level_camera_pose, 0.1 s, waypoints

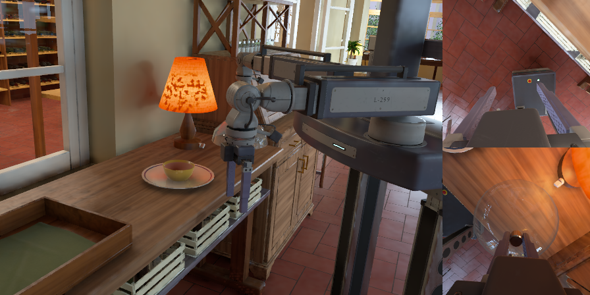R 107 397 1765, 0 100 0, -31 0 95, 23. L 56 396 882, 0 100 0, -31 0 95, 80. Camera 586, 2 30 96, 100 -5 0
R527599691500600500469500595023 L514599470500600500469500595080

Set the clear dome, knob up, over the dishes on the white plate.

R527598691500600499469501595000 L514598470
